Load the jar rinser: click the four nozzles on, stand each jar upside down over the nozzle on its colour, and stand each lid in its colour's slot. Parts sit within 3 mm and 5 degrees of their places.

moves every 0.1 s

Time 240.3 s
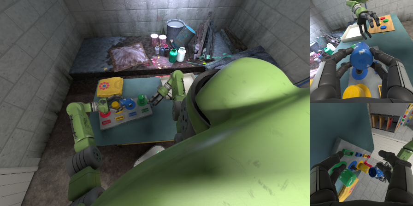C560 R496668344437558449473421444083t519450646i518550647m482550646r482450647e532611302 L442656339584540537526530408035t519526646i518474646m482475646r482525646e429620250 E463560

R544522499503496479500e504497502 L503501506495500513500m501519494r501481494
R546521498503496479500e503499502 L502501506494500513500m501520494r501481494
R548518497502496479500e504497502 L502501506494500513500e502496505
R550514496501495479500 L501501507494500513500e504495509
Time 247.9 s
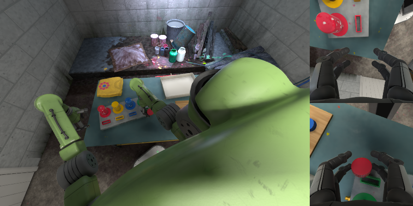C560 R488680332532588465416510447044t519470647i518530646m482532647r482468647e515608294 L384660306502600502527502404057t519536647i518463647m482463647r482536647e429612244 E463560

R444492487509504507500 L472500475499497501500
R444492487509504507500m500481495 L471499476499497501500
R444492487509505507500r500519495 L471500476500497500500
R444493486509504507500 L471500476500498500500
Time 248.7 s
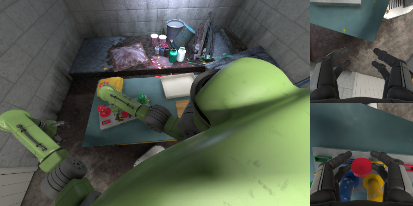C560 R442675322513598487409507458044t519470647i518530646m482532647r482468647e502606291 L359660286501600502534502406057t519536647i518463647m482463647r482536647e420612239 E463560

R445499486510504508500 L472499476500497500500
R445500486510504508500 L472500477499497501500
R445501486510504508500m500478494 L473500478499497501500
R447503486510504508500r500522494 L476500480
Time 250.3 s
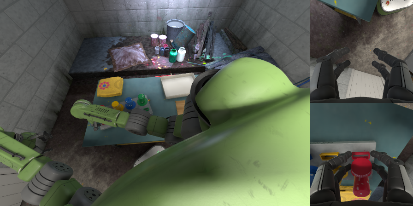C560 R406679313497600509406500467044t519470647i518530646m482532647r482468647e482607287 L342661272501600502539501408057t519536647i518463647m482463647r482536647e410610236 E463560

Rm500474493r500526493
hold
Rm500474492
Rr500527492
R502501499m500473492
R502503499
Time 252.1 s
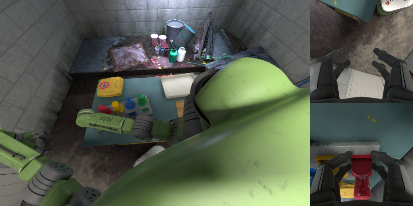C560 R407684313492597523406500466044t519470647i518530646m482532647r482468647e487613283 L342661272501600502539501408057t519536647i518463647m482463647r482536647e409610236 E463560

R502505497506500502500r500530490
R502505497506500503500
R502504498505500502500m500469490r500531490
R502502499503500501500
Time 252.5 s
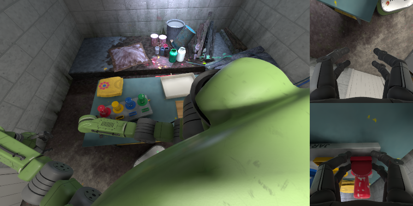C560 R407687312489594531406500466044t519470647i518530646m482532647r482468647e490616280 L342661272501600502539501408057t519536647i518463647m482463647r482536647e410610236 E463560

hold
hold
R502501500t500497500i500503500m500471490r500529490
R502500500t500492500i500509501m500477493r500523493
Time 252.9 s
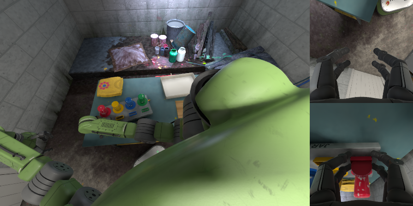C560 R407687312488594533406500466044t519470647i518530646m482532647r482468647e490616280 L342661272501600502539501408057t519536647i518463647m482463647r482536647e409610236 E463560

Rt500487500i500514500m500483495r500516495
Rt500484500i500517500m500491497r500508497
Rm500495498r500505499
Rm500498499r500502500
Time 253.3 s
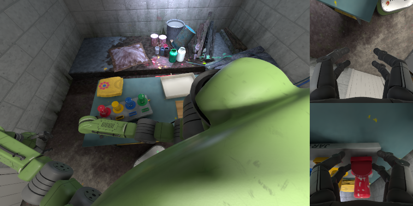C560 R407687312489594533406500466079t519452647i518547647m482533646r482467646e490616280 L342661272501600502539501408057t519536647i518463647m482463647r482536647e409610236 E463560

Rm500501500r500499500
Rm500504501r500496501
Rm500506501r500493500
Rm500509501r500489501
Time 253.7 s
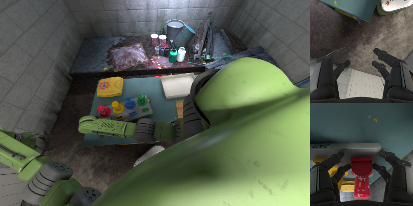C560 R407687312489594533406500466083t519451647i518550647m482537646r482464647e490616280 L342661272501600502539501408057t519536647i518463647m482463647r482536647e410610236 E463560

Rm500512500r500488500
R502499500m500510500r500490500
hold
Rm500503500
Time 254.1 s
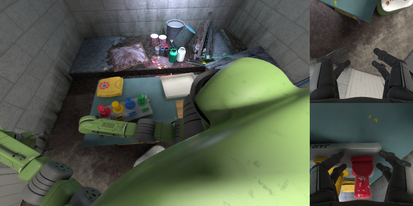C560 R407687312489594533406500466083t519451647i518550647m482548647r482451647e490616280 L342661272501600502539501408057t519536647i518463647m482463647r482536647e410610236 E463560

hold
hold
R508490493499499499500
R517483486496498497500
R532487483492495493500
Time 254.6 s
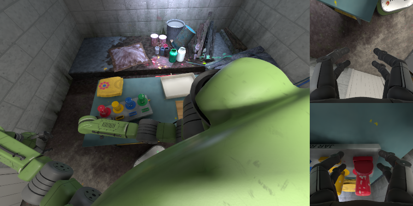C560 R410684309490595531406501465083t519451647i518550647m482549647r482450647e493615279 L342661272501600502539501408057t519536647i518463647m482463647r482536647e410610236 E463560

R545497485489493490500
R554503491488492487500
R557503498487493487500
R557503504487493487500
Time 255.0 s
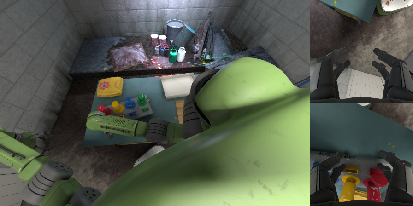C560 R430683305502599515411509455083t519451647i518550647m482549647r482450647e504614280 L342661272501600502539501408057t519536647i518463647m482463647r482536647e409610236 E463560

R556503508487493487500
R556503510488493487500
R557503511488494487500
R556503512488494488500
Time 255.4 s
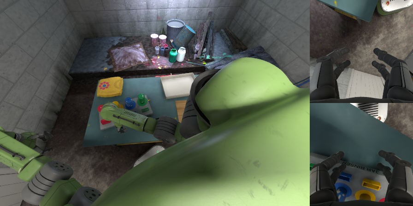C560 R453685308518598499418514445083t519450647i518550647m482549647r482450647e513613281 L341661272501600502539501408057t519536647i518463647m482463647r482536647e409610236 E463560

R556503513488494488500
R556503513488494488500
R556503513488494487500
R556503513489494488500
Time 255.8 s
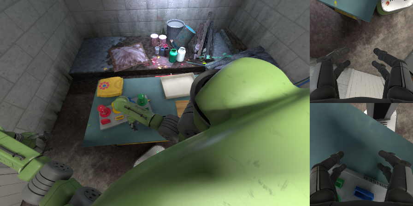C560 R475686313534593485426516435083t519450647i518550647m482549647r482450647e517611282 L341661272501600502539501408057t519536647i518463647m482463647r482536647e409610236 E463560

R556504513489494488500
R556504513489494488500
R556504513488494488500
R556503512489493488500
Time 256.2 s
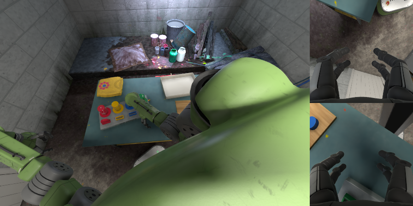C560 R497687319549583474434516427083t519450647i518550647m482549647r482450647e520611284 L341661272501600502539501408057t519536647i518463647m482463647r482536647e409610236 E463560

R557503512489493488500
R556501511489494489500
R557500510489494489500
R557498508489493489500
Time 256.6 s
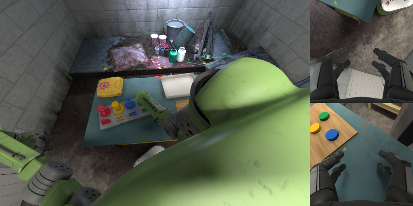C560 R520687323563570466443513419083t519450647i518550647m482549647r482450647e522614286 L341661272501600502539501408057t519536647i518463647m482463647r482536647e409610236 E463560

R557497507489493488500e505505504
R556495507489494488500e504502508
R556494508488494488500e504504509
R555495509488494488500
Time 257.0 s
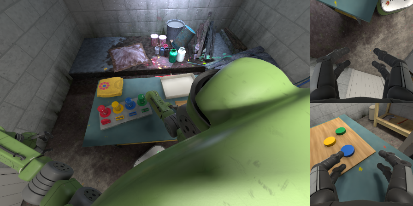C560 R543685326576553462451507413083t519450647i518550647m482549647r482450647e524616288 L341661272501600502539501408057t519536647i518463647m482463647r482536647e409610236 E463560

R553495509488494488500
R545497508490495490500
R535499506492496492500
R520500503496497495500
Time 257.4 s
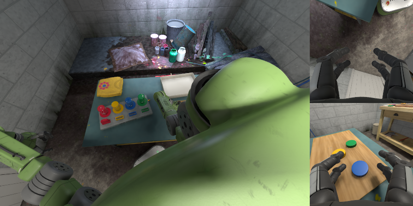C560 R561684329584536460457500410083t519450647i518550647m482549647r482450647e526622290 L341661272501600502539501408057t519536647i518463647m482463647r482536647e409610236 E463560

R508500500
R502500499
hold
R501501499t500504500i500497500m500497500r500503500
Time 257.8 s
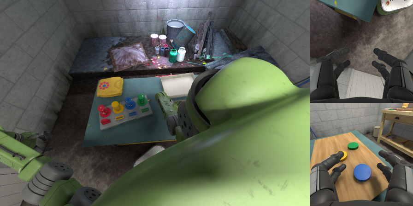C560 R563684330585534460458500409083t519450647i518550647m482549647r482450647e526623290 L341661272501600502539501408057t519536647i518463647m482463647r482536647e409610236 E463560

R501509499t500509500i500492500m500492500r500508500
R501517499t500512500i500488500m500488500r500512500
R501520499i500488500m500488500r500512500
R501516500t500507500i500488500m500488500r500512500
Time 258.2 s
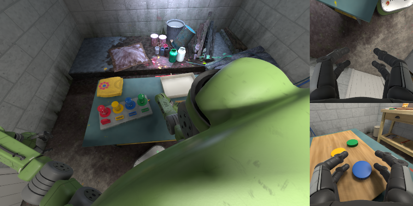C560 R563689330585534460458500409061t519462647i518539647m482539647r482461647e526625292 L341661272501600502539501408057t519536647i518463647m482463647r482536647e409610236 E463560

R500509500i500495500m500495500r500505500
R500504499t500505500i500495500m500495500r500505500
Rt500501500i500499500m500498500r500501500
Rt500506499i500490498m500490498r500510498
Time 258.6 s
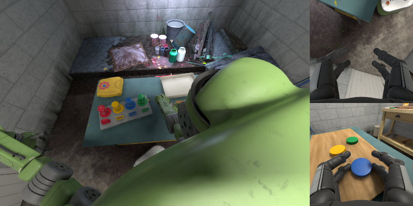C560 R563691330585534461458500409049t519467647i518532647m482534647r482466647e526626293 L341661272501600502539501408057t519536647i518463647m482463647r482536647e409610236 E463560

Rt500512497i500481495m500480495r500520495
Rt500516495i500476492m500473492r500527492
Rt500509497i500487496m500478494r500522494
Rt500491503i500515505m500497501r500502501
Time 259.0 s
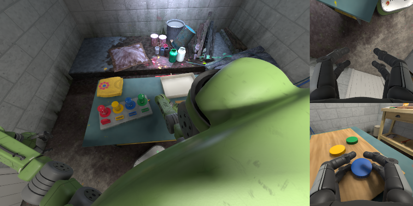C560 R563692330585534461458500409013t519482642i518511640m482533646r482468646e526626293 L341661272501600502539501408057t519536647i518463647m482463647r482536647e409610236 E463560

Rm500496500r500503501
R500500499
R493494497503501503500m500495500r500505500
R483487496506502506500i500502500m500494500r500506500
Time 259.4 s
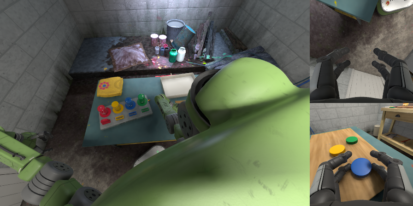C560 R562691329585536461458501409043t519470647i518530647m482533647r482466647e526625292 L341661272501600502539501408057t519536647i518463647m482463647r482536647e409610236 E463560

R471482495509504509500r500507499
R463483493511506510500m500493499r500508499
R457487495513508511500m500492498r500508498
R454490499513509512500r500508498
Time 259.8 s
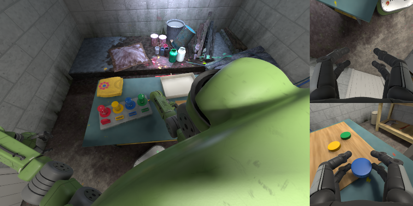C560 R547685327576553462451508413044t519470647i518530647m482533647r482467647e525617287 L341661272501600502539501408057t519536647i518463647m482463647r482536647e409610236 E463560

R451494504512509513500m500491498r500509498
R450497507512510512500e492487507
R449498508512511512500m500490498r500510498e492492506
R449496507512511512500e494497503 Le500499500
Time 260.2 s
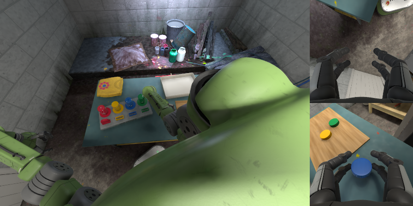C560 R529684329563569464440514421044t519470647i518530647m482533647r482467647e523611289 L341661272501600502539501408057t519536647i518463647m482463647r482536647e409610236 E463560

R450493505512510513500m500489498r500511498e495496501
R450491503512510513500
R451489502512510512500m500488497r500512498
R452488501512511512500m500487497
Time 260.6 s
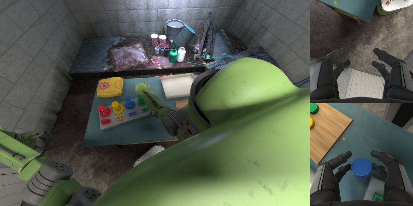C560 R505681332544585471427515434044t519470647i518530647m482533647r482467647e521609288 L341661272501600502539501408057t519536647i518463647m482463647r482536647e409610236 E463560

R454489499512510513500r500513497 Le498504501
R456490498512510513500m500487497
R457492497512509513500m500486497r500514497
R456493496512509513500
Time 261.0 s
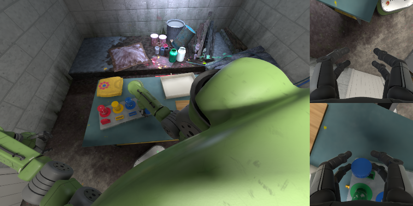C560 R486677331525595482416512447044t519470647i518530647m482533647r482467647e521608285 L341660272501600502539501408057t519536647i518463647m482463647r482536647e409610236 E463560

R456496496512509512500m500485497r500514497
R456498497513509512500r500515497
R456499498513509512500m500484497
R457501497512509512500m500484496
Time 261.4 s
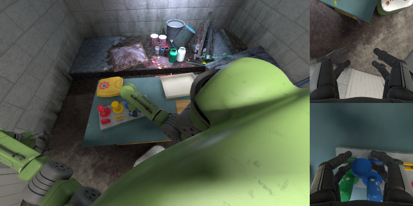C560 R467676331508600498409506460044t519470647i518530647m482533647r482468647e521610282 L341660272501600502539501408057t519536647i518463647m482463647r482536647e409610236 E463560

R465504498510507510500m500483496r500516496
R476506499507504508500
R488505500504502505500m500483496r500517496
Rm500482496
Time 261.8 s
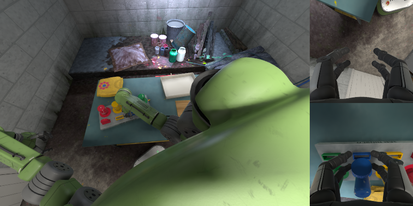C560 R456678330498600508406501467044t519470647i518530647m482533647r482468647e520613281 L341660272501600502539501408057t519536647i518463647m482463647r482536647e409610236 E463560

Rr500518496
Rm500481496
Rm500481495
R501501499m500480495r500519496
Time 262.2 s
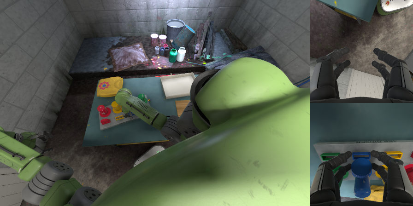C560 R455678331497600508406500467044t519470647i518530647m482533647r482468647e520613281 L341660272501600502539501408057t519536647i518463647m482463647r482536647e409610236 E463560

R501503499
R502505499r500519495
R502505499m500479495r500520495e500507500 Le499499501
R502505499e500508500
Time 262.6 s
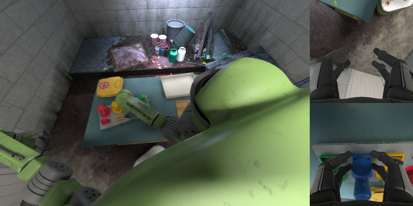C560 R456680330497600508406500467044t519470647i518530647m482532647r482468647e521614281 L341660272501600502539501408057t519536647i518463647m482463647r482536647e409610236 E463560

R501504499m500478495r500521495
R500503501
R500502502501500500500m500478494
R501503500504500501500m500477494r500522495
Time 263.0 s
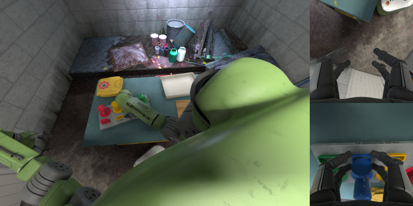C560 R455681331497600509406500467044t519470647i518530647m482532647r482468647e520615281 L341659272501600502539501408057t519536647i518463647m482463647r482536647e409609236 E463560

R502504497508500503500
R503505496509500504500
R503505496509500503500m500476494r500523494
R503505497508500503500
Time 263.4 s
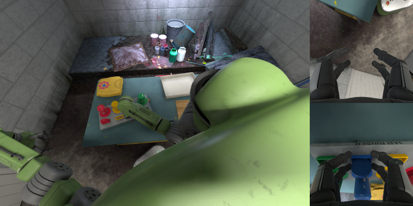C560 R456683330493598520406500467044t519470647i518530647m482532647r482468647e525617277 L341659272501600502539501408057t519536647i518463647m482463647r482536647e409609236 E463560

R502505497507500503500m500475493r500524494
R502506497507500502500
R501505497507500502500
R502505497506500502500
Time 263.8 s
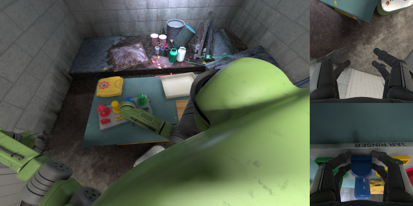C560 R456685329490595531406501467044t519470647i518530647m482532647r482468647e530619274 L341660272501600502539501408057t519536647i518463647m482463647r482536647e409609236 E463560

R502503498503500502500m500474493r500525493
hold
Rm500474492r500526493
R501501500500500500500m500473492
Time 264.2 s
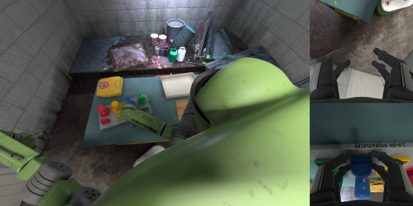C560 R456686329489594532406500467044t519470647i518530647m482532647r482468647e531619273 L341659272501600502539501408057t519536647i518463647m482463647r482536647e409609236 E463560

Rt500497500i500503500m500476493r500523494
R501500499t500491500i500509500m500482495r500518495
R502499499t500486500i500514500m500489497r500511497
Rt500484500i500516500m500497499r500503499
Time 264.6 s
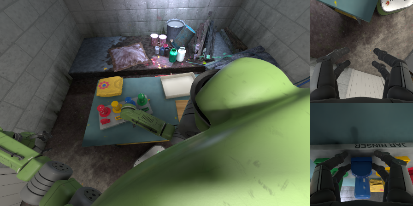C560 R456686329489594532406500467066t519458647i518541647m482533646r482467646e531619273 L341659272501600502539501408057t519536647i518463647m482463647r482536647e409609236 E463560

R501499500m500500499r500500499
Rm500503500r500497500
Rm500506500r500494500
Rm500508500r500492500
